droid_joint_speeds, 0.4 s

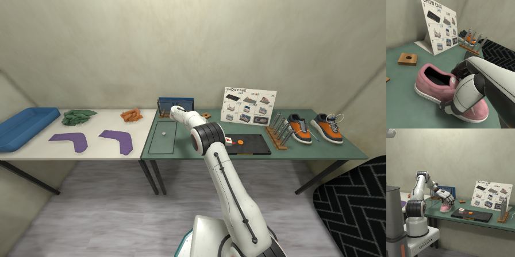R joints -32 57 60 -74 86 108, 778 238 57, 28 -5 -96, 22 -97 12, 82, tips 21 14 176, 30 118 178, 6 118 178, -18 119 173, -39 120 156. Torso joints 491. Base. Camera 24 171 763, 72 12 -68, 16 -99 0

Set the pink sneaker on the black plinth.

[0.00, 0.00, 0.00, 0.00, 0.00, 0.00, 0.45, 0.000, -0.003, 0.000, 0.000, -0.016, 0.000, -0.001, -0.010, 0.000, 0.000, -0.007, 0.000, 0.000, -0.015, -0.001, 0.000, 0.000, 0.000, 0.000]
